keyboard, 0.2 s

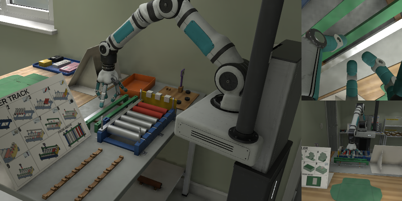R -162 663 1425, 0 100 0, -90 0 43, 34, tips 0 -25 147, 113 -37 129, 15 20 146, -14 20 146, -111 -36 131. Base. Camera 756, 3 42 91, 100 -7 0

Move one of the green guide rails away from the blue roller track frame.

> f3
